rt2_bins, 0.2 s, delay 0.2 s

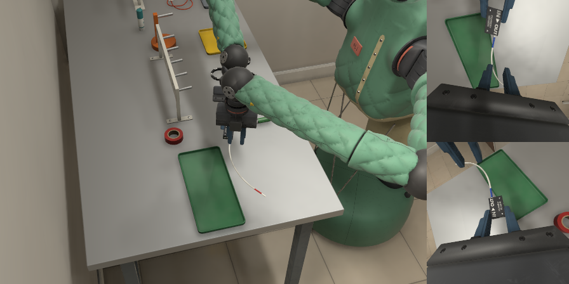R 716 109 914, 35 62 -71, 87 -49 0, 29. L 741 211 967, 0 0 -100, -86 50 0, 24. Camera 1184 1106 2021, -26 -63 -73, -92 39 -1

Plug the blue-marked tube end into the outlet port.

0 152 127 107 127 129 130 254 132 135 131 128 128 128 199
